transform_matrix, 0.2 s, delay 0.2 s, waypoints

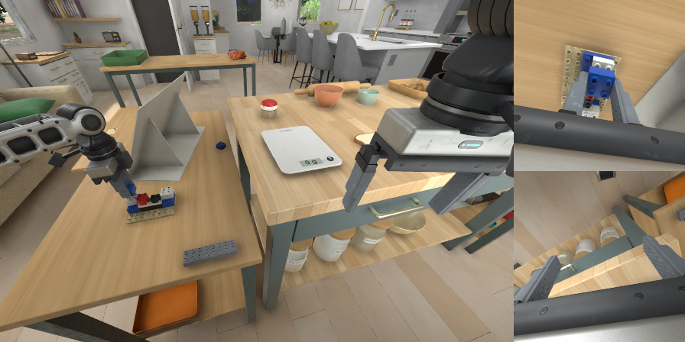R 291 -179 269, 0 0 -100, 0 100 0, 110. L 481 383 82, 0 0 -100, 96 28 0, 30. Base. Camera 125 2 462, 76 2 -65, 3 -100 0
right matrix: -1.000 0.000 0.000 0.291 0.000 1.000 0.000 -0.179 0.000 0.000 -1.000 0.269; gripper: 0.110
left matrix: -0.278 0.961 -0.002 0.481 0.961 0.278 -0.002 0.383 -0.001 -0.003 -1.000 0.082; gripper: 0.030
base: 0.000 0.000 0.000

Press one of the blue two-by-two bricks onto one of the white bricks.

right matrix: -1.000 0.000 0.000 0.290 0.000 1.000 0.000 -0.180 0.000 0.000 -1.000 0.269
left matrix: -0.280 0.960 -0.004 0.483 0.960 0.280 0.000 0.385 0.001 -0.004 -1.000 0.078; gripper: 0.000
